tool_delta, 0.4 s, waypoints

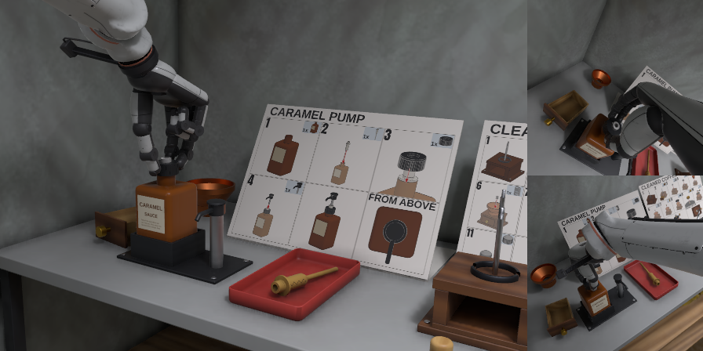R -174 217 1077, 2 100 5, 50 -5 86, 34, tips 21 38 176, 34 93 178, 9 95 178, -14 61 79, -31 59 72. Camera 400, 0 22 98, 100 -2 0

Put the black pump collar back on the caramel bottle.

R503500499499498546485t506524493i498486496m500487495r499500500l501500501
